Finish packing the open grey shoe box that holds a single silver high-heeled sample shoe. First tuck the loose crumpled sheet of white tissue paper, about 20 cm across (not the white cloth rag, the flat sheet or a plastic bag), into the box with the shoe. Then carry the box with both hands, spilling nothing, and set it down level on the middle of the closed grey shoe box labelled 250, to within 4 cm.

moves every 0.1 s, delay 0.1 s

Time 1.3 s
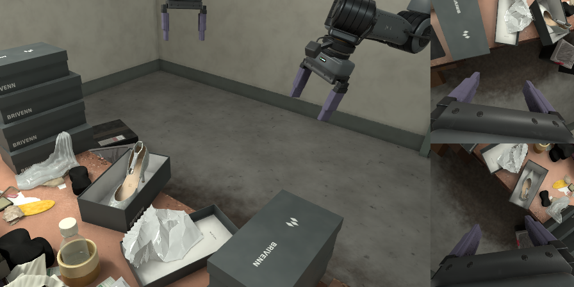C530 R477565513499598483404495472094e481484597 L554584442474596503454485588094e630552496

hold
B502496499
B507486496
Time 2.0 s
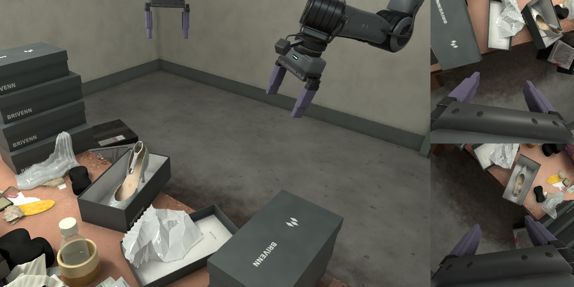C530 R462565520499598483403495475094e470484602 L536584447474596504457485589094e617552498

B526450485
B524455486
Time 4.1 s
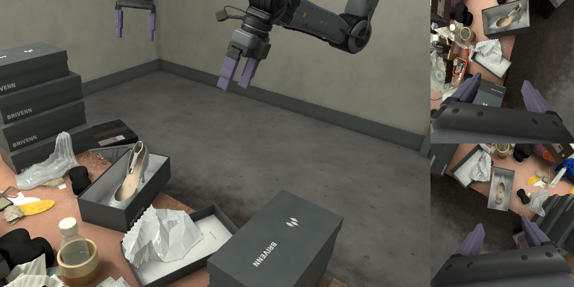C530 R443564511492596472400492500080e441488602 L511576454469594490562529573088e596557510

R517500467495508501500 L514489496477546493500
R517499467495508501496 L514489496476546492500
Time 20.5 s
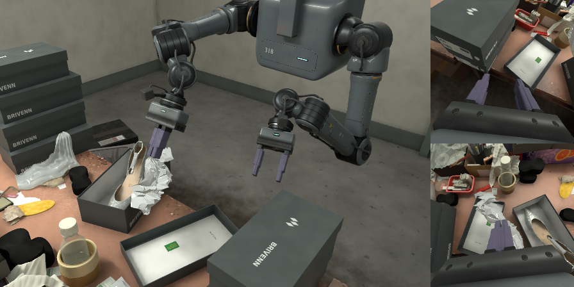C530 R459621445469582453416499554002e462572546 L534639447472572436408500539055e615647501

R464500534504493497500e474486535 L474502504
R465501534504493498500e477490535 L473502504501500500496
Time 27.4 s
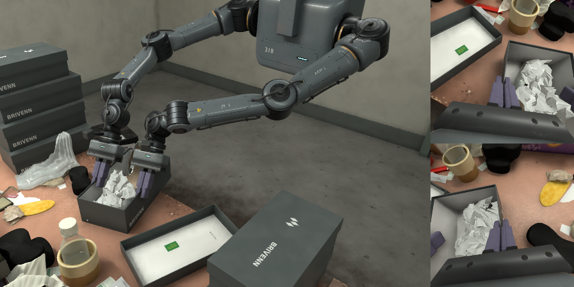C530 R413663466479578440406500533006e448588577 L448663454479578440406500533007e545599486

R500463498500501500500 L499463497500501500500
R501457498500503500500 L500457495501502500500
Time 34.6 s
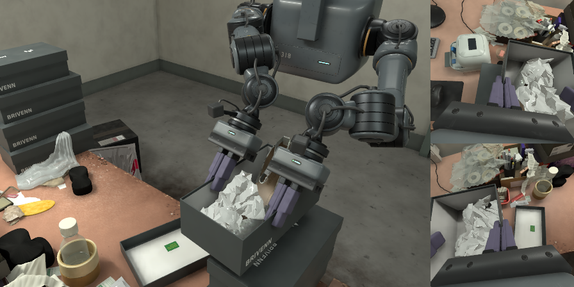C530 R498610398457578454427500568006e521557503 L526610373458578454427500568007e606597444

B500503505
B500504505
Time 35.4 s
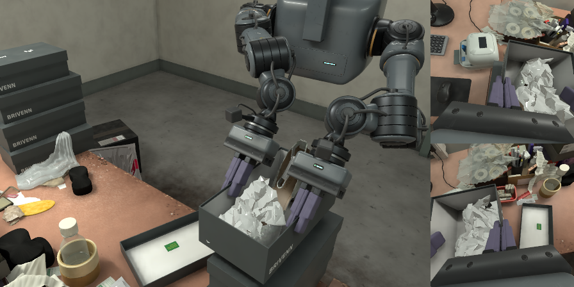C530 R507610393459578453425500566006e526557499 L536610369459578452424500565007e613597443

B500504505
B499503504
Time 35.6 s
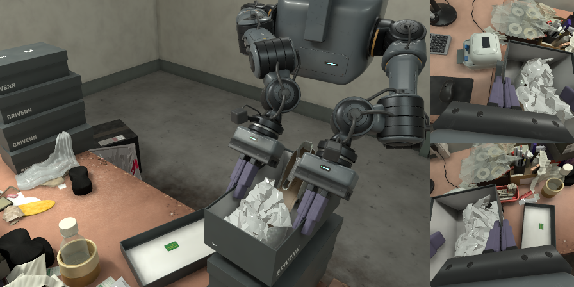C530 R510610391459578452424500565006e528557498 L539610367460578452424500564007e615597442

B499502503
B500501502
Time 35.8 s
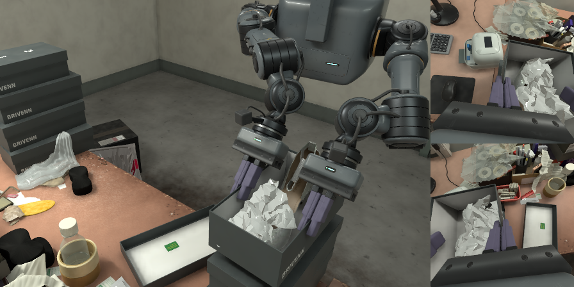C530 R512609391460578452423500564006e529557497 L540610367460578452423500564007e616597442

hold
hold
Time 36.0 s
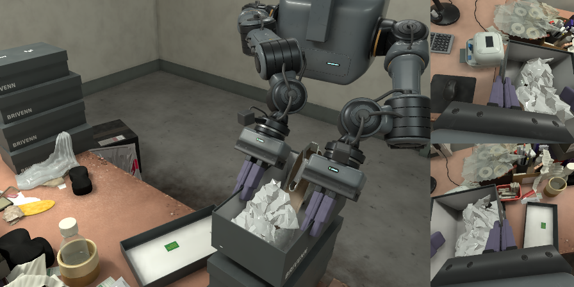C530 R513610390460578452423500564006e529557497 L541610367460578452423500564007e617597442

hold
hold
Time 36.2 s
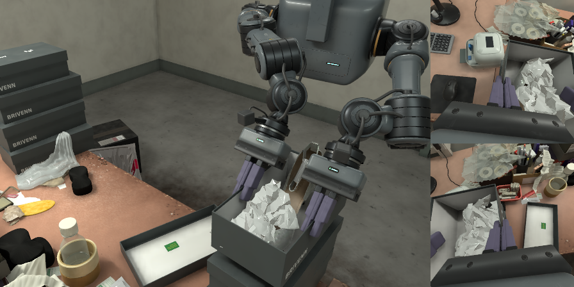C530 R512609390460578452423500564006e529557497 L541610367460578452423500564007e617597442

hold
hold
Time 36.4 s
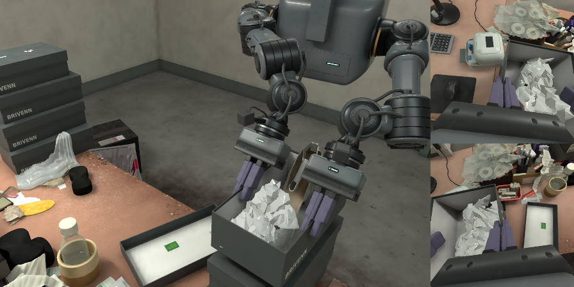C530 R512610390460578452423500564006e529557497 L541610367460578452423500564007e617597442

R500507496e507504499 L500507496
R500514493500501500500e507510499 L499515493500501500500
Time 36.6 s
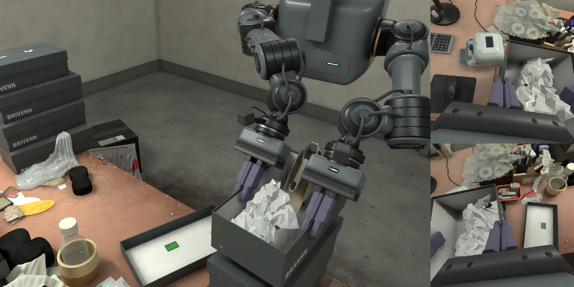C530 R512610390460578452423500564006e529557497 L541610367460578451423500564007e617597442

R501515496 L500515494
R500510498 L500510497
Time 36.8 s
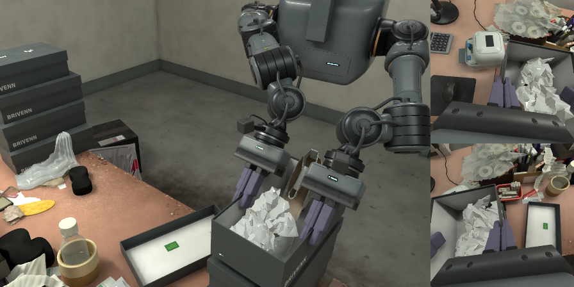C530 R513614389459578453424500565006e531560497 L541615365460578452424500565007e619598442

R499507498e497506500 L499508498
R500507499e494507500 L500507499
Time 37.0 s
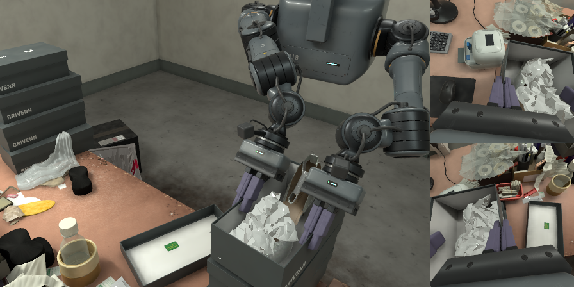C530 R512616388459578452424500565006e531561497 L541616364460578452424500565007e619599443

R500504500 L500504500
hold
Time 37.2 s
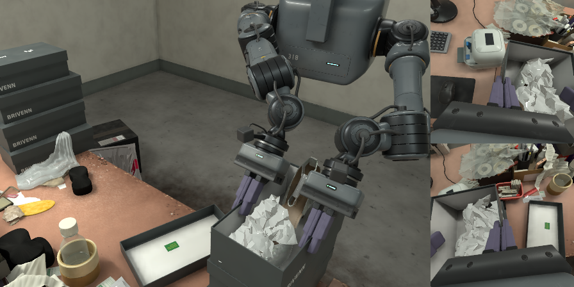C530 R512617388459578452424500565006e530563497 L541617364460578452424500565007e619600443

hold
R500500500500500500526 L501501500500500500526
R500501500
hold
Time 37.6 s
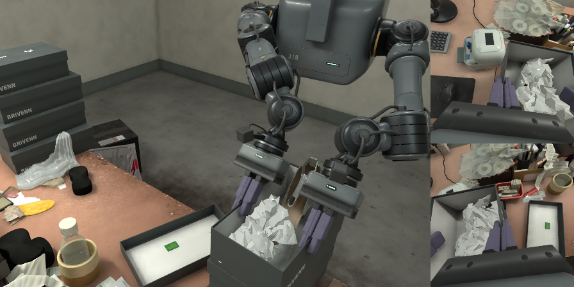C530 R512617388459578452424500565006e529563497 L541617364460578452424500565007e619600443

hold
L500501500
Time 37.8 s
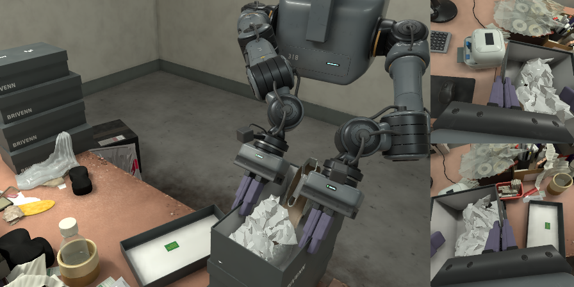C530 R512617388459578452424500565022e529563497 L541618364460578452424500565019e620600443

hold
hold
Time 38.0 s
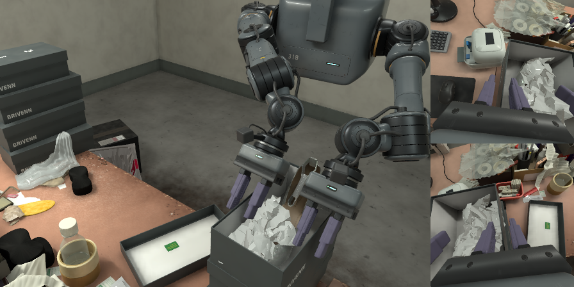C530 R512617388459578453424500565032e529563497 L541618364460578452424500565033e620600443

R501493501 L500492500
R502482502499500501500e488497501 L501482502499500501500
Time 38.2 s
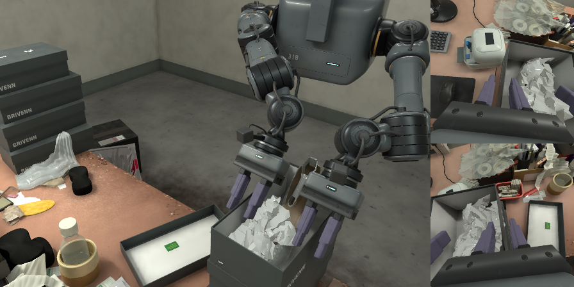C530 R512617388459578452424500565032e529563497 L541618364460578452424500565033e620600443

R501471504498500502500e477499502 L505471502498500502500
R499463510497499502512e470497504 L510463501498499502512
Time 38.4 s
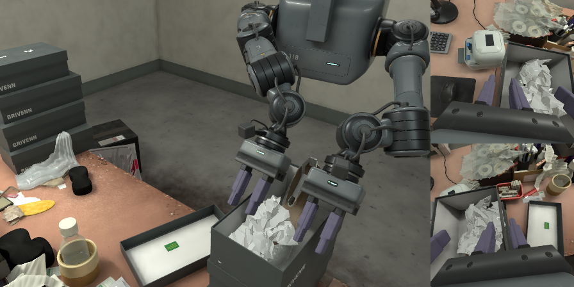C530 R513614389459577452424500565032e527562497 L541614365459577452424500565033e619599442

R496465516497496501500e462501507 L518465499498497502500
R492476522498493501500 L526476496498495501500
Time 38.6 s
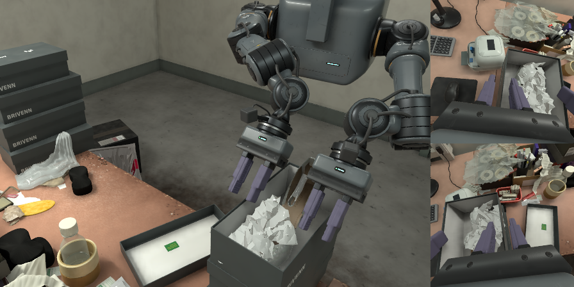C530 R513606391458576450423500564032e521562498 L543606365458576450423500564033e618596442

R490486527498491501521 L529484494498494501519e499506503
R489488531498489501500 L533486493497493502500e481517514
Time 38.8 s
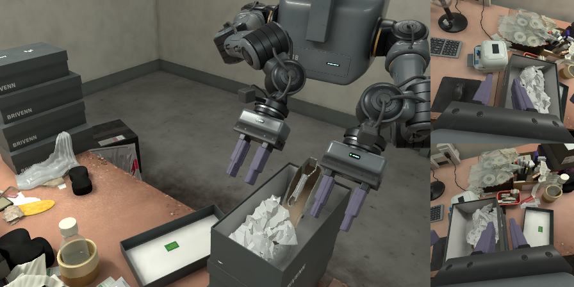C530 R511600395460574446420501560036e511563500 L549600364459574447421500561045e619595441

R486488533498488502500e449498524 L536489493498492501500e474519517
R485489535498488502509e447485529 L539491492498492501509e481513514
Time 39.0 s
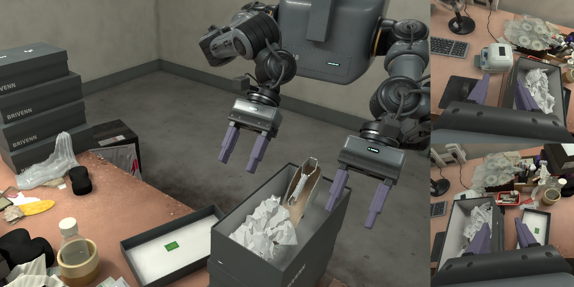C530 R509597402464573441415501553053e500567504 L556596362461572443418500557054e616599443

R486489537499488501500e449485533 L540489491498492501500e489509509
R489491534499489500504e457487534 L538490492498492501503e494507506
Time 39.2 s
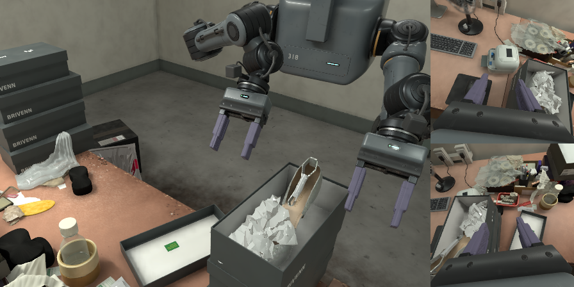C530 R505593411469570436410500543062e483563515 L567594360464571439414500551063e610602447

R492494525500491500500e469486527 L528492495498494500500e498506504
R495496515500494500500e482489518 L517495496499496500500e501505503
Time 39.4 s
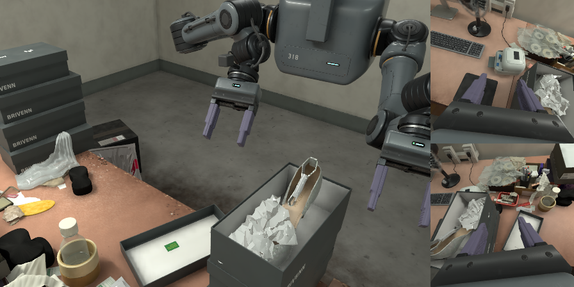C530 R503591417473569433407500538066e479561519 L573592358466570437412500547066e610603448

R498498507e492495508 L507497498
Re498498502
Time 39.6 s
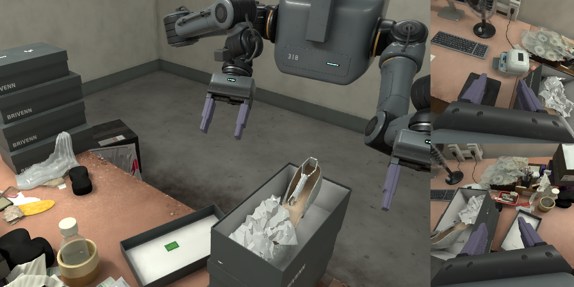C530 R502590421476569432406500533066e475559523 L577591358468569436410500545066e610604449

L500500500
hold
